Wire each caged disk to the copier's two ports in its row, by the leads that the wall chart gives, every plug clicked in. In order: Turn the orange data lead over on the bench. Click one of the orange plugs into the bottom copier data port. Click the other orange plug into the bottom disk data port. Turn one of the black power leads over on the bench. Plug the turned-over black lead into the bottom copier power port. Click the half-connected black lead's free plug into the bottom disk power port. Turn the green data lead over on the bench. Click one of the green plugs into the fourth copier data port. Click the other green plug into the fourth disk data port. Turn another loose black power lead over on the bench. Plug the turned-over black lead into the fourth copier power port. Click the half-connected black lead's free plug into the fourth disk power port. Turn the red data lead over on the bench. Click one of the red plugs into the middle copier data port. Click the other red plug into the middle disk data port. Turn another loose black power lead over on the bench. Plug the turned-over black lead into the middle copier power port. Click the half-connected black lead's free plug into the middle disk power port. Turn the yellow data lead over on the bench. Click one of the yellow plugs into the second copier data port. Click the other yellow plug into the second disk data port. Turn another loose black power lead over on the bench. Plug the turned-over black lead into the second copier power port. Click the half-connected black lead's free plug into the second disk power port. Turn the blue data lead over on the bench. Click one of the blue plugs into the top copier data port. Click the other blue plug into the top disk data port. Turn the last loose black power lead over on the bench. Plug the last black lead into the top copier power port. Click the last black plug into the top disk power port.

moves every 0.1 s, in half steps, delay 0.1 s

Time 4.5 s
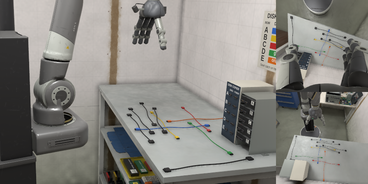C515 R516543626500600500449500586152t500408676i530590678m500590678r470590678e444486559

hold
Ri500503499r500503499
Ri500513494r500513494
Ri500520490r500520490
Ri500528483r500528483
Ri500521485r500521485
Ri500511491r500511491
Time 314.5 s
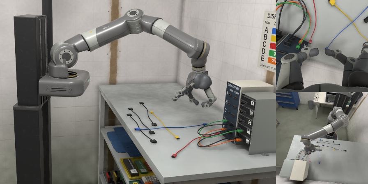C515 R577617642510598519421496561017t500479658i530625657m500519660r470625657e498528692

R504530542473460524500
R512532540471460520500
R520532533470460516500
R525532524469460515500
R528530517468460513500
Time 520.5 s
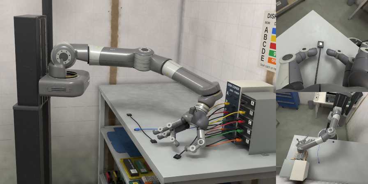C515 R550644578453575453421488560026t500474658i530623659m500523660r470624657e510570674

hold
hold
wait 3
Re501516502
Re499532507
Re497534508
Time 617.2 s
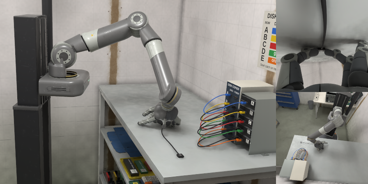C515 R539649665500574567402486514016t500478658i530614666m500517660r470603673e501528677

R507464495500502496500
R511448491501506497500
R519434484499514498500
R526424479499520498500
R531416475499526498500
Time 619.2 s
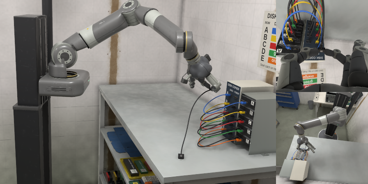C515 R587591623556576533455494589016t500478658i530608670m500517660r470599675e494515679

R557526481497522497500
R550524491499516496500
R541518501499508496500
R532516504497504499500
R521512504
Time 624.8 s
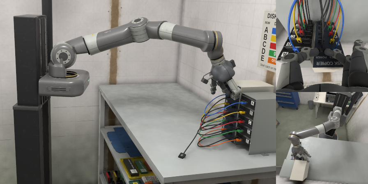C515 R607597618545587520468495595016t500479658i530608670m500518661r470599674e504535673

hold
hold
R504500500t500509496m500483490
hold
R504500500
hold
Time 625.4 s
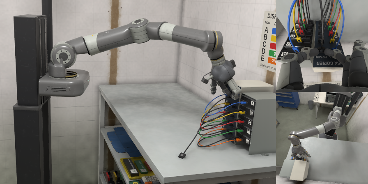C515 R607597618545587520468495595016t500478659i530608670m500517661r470600674e504536673

R504500500
Re504510500
hold
hold
hold
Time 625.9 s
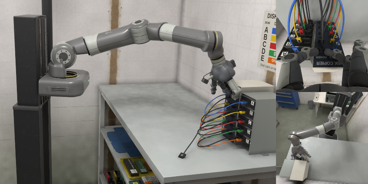C515 R607597618545587520468495595016t500478659i530608670m500517661r470600673e505537673

Rt500505498m500492496r500497501
Rt500500499m500499500r500500501
Rt500498500m500501500r500499500
Rt500497500m500503500r500499501
Rr500498501
R503500501t500499500
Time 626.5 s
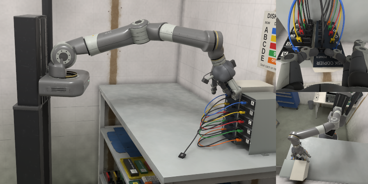C515 R607597618545587520469495595019t500476658i530608670m500519661r470603672e505537673

R498500501501502493500r500496502
R491502499501504482500
R484504498502506473500r500495502
R479504496501506471500
R483504496500506478500t500506500i500517486m500494499r500524484
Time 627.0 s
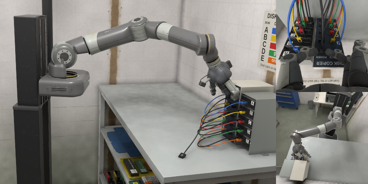C515 R605598618559579520470498596021t500476658i530608670m500520661r470599674e502531681

R493504499r500526483
R498506501
R500510500500500500500t500504499i500508493r500508494
R500508500t500501498i500505495m500497498r500502499
R500506500t500504497i500501499m500490495r500495504
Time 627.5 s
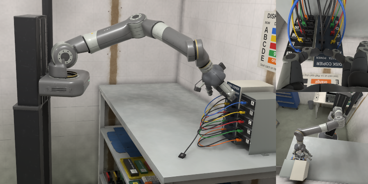C515 R604599618564574519472500596010t500481658i530620661m500514660r470624657e501531683

Rt500500499i500504496m500498499r500499500
R499504498t500504499i500502498m500494498r500499501
R503502501t500500501i500505496m500506503r500508493
R508500503t500500501m500507503r500505496
R512500504m500508504r500504496
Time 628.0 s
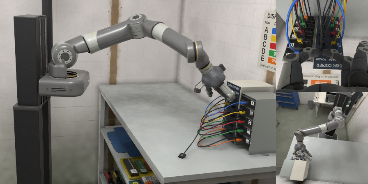C515 R604600618564574518472500596003t500484657i530620662m500510658r470623659e502531683

R512500504i500504496m500506502r500501499
R516500507t500499501m500504502
R519500510t500499502i500503497
R522500511i500503497m500502501
R524500512t500501501i500502498m500495499r500497502
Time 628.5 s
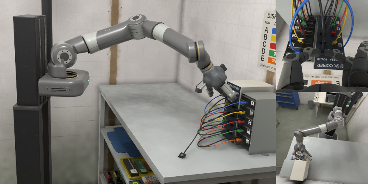C515 R605600617564575518472501596007t500485656i530621660m500516659r470625657e502532682

R528500515t500504499i500498501m500490496r500494505
R528500517t500507497i500495504m500485493r500493506e506516504
R526498517i500494505m500486494r500492506
R526498517t500504499i500495503m500488496r500492506
R523498514t500503500i500496502m500490497r500492506
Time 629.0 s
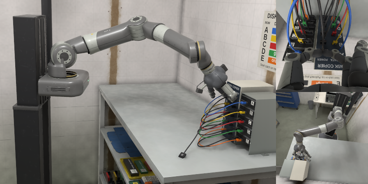C515 R606600617564575518473500596000t500489654i530613667m500512656r470616664e503534682

R519496514t500502501i500497502m500492498r500492505
R509496511t500501501i500492505m500494499r500492505
R499494509t500500501i500492505m500496499r500492505
R491490506t500499501i500495502m500497499r500497502
R486482502t500495502i500508494m500504501r500507495
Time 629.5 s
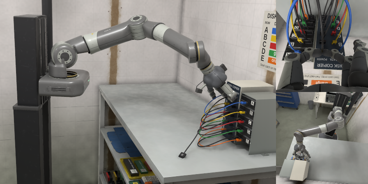C515 R605600618565574518472500596000t500488655i530603673m500511658r470604672e502532683

R481478497t500489503i500519486m500511502r500516489
R484482493t500488501i500518487m500513502r500516489
R494492496i500514490r500513490
Rt500495500i500506495r500507494
R498498501i500503498
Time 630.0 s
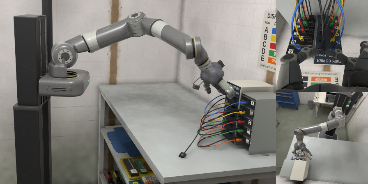C515 R602596617564574518472500596024t500476658i530623658m500523660r470622659e500529683

Ri500501499
hold
R498496501
R491486499i500503497
R480470493
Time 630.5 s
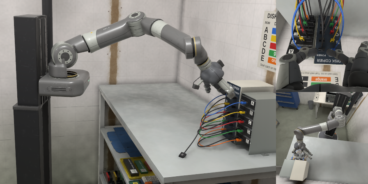C515 R602595617564574519472500596026t500474658i530621660m500523660r470624657e500527684

R470454489
R460450482e482466499
R449456475e483466494
R442476468500498504500e486470486
R437504461498494512500
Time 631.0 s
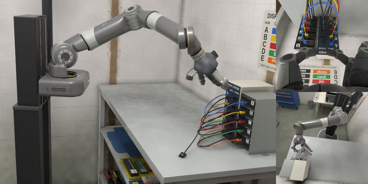C515 R591584612564574518472500596026t500474658i530623659m500523660r470625657e495518683

R439534456496490521500
R448554456493484531500
R458566461490480539500
R468572463485478543500
R473576466483476544500
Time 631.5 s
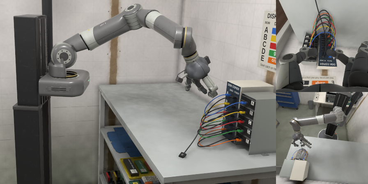C515 R576596601541589519460499591026t500474658i530623659m500523660r470625657e499523671

R474574467481476544500
R471574466479476545500
R470572469479476543500
R471570471475476540500
R472568473473476539500
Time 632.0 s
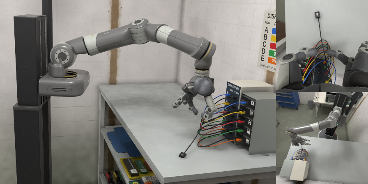C515 R568615592501600508442494581026t500474658i530623659m500523660r470625657e505537664

R473566476473478539500
R475564482470478538500e516582519
R479562485469476534500e515584531
R482562488468476532500
R483558490471480529500
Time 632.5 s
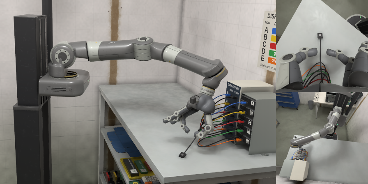C515 R560633585468592478427491568026t500474658i530623659m500523660r470625657e510558667

R485554491476484525500
R488544492480486519500
R491532495486490512500
R495516498491494506500
R497506499
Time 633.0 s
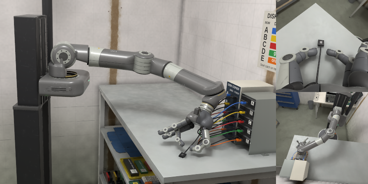C515 R556646582455576453420488559026t500474658i530623659m500523660r470625657e510576673

hold
hold
hold
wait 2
R497500497503502497500
R495500493507504491500
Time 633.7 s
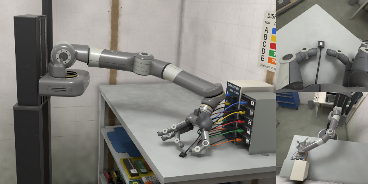C515 R555647582455576453420489559026t500474658i530623659m500523660r470625657e510575674

R491500489511504485500
R488502486516506481500
R490506487516506481500
R493510488511504485500
R496510495505502491500
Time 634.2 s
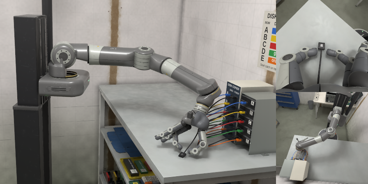C515 R553649579466587465421494561026t500474658i530623659m500523660r470625657e510568673

R497508499503502497500
R500504500
hold
Rt500504500i500502498m500496500
R500500500t500505500
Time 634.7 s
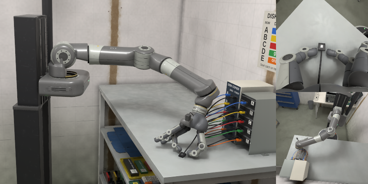C515 R553650579467588466422494562025t500475658i530623659m500523660r470625657e510568672

Rm500495500
Rt500504500m500495500
Rt500503500m500495500
Rt500499500m500499500
Rt500502498i500501499m500494497r500497503
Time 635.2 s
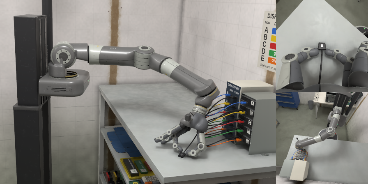C515 R553650579467588466422494562016t500479659i530622660m500518661r470625657e510568672

Rt500505496i500497502m500489494r500493506
Rt500508495i500494505m500487492r500493506
Ri500493505r500492506
Rt500510495i500495504m500485492r500492506
Ri500496503r500492506
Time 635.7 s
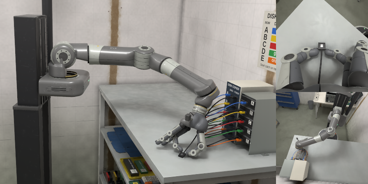C515 R553650579467588467422494562016t500478658i530610669m500518660r470618663e510568672

Rr500492506
Rt500507496m500489495r500495504
Rt500502499m500496499r500499501
Rt500499500m500501500r500501499
Rt500497500m500502500r500501499
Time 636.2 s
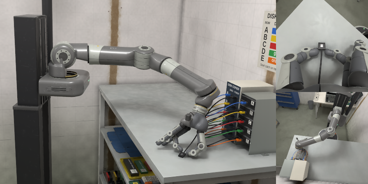C515 R553650579466588467422493562016t500478658i530609670m500518660r470618663e510568672

Rt500496500m500504500
Rt500496500m500505500
Rt500497500
Rr500499501
hold
hold
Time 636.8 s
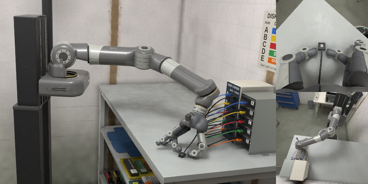C515 R553650579467588467422494562026t500474658i530609670m500523660r470618663e510568672

hold
Rr500499500
Rr500500499
Rr500499500
Rr500498501
R500500500499500498500r500498502
R497498499503500492500
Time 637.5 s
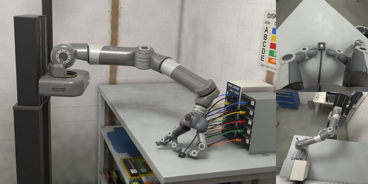C515 R553650579467588467422494562027t500473658i530609670m500523660r470618662e510568672

R496496495507500484500
R493496494508500482500r500498502
R493496494508500484500
R496498495
hold
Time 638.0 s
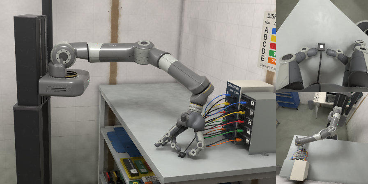C515 R552649578478594473421499562027t500473658i530609670m500523660r470618663e510560673

R500500500499500498500
R500500500t500505500i500516487m500496500r500506495
Rt500506500m500495500r500507494
Rm500495500
Rt500504500m500495500
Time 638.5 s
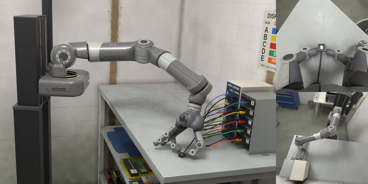C515 R552649578479594473421500562019t500477658i530620661m500520660r470623659e510560673

Rt500503500m500495500
Rt500500499i500502498m500497499
Rt500503496i500499501m500492495r500496503
Rt500507495i500495504m500487492r500493506
Rt500508495i500492507r500493506
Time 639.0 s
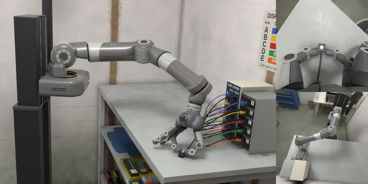C515 R552649578479594473421500562016t500477658i530621660m500517660r470622659e510560673

Rt500510495i500491507m500486493r500492506
Ri500492506r500492506
Ri500492505r500492506
Rt500510495r500492506
Ri500495503
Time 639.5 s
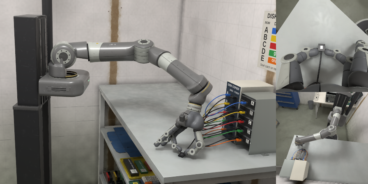C515 R552649578479594473421500562016t500478658i530608670m500517660r470616664e510560673

R501494497i500493504r500492506
R501482497500498500500
R506466498498494501500m500485492r500492505
R512452497497488499500i500496502r500497502
R517446495497476499500r500498501
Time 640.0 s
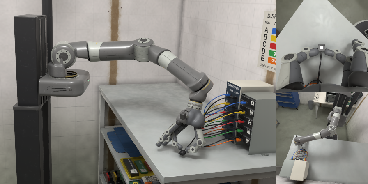C515 R553643577479594472419500559016t500478658i530601674m500517660r470607671e509556674

R519442493498464501500r500496502
R523442493498454501500i500498501r500497502
R525442492498448501500r500496502
R524442490498446501500
R526442490497446499500
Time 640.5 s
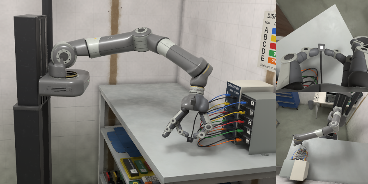C515 R559627575492593465402500522016t500478658i530598675m500517660r470602673e506541676

R529442492497448499500i500499500r500498501
R530438494497448499500r500497501
R533438495497446497500
R533440495495446498500i500498501r500497501
R532442500495448498500r500496501e474446484
